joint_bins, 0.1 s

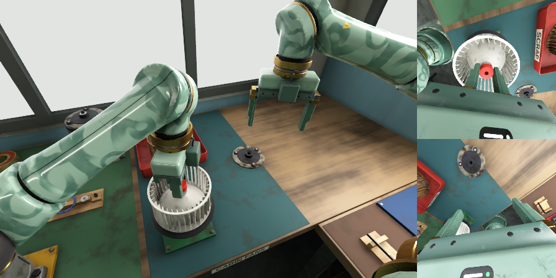R joints 111 75 -83 113 -129 134 -151, 415 -382 1074, 0 0 -100, -64 -77 0, 110. L joints 85 -13 -67 80 130 -146 -162, 414 -123 1003, 0 0 -100, 80 -60 0, 28. Torso joints 293. Base. Camera 158 -44 1340, 67 -39 -63, -50 -86 0

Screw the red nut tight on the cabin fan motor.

128 128 128 128 128 128 128 255 128 128 128 128 128 128 128 1 128 128 128 128
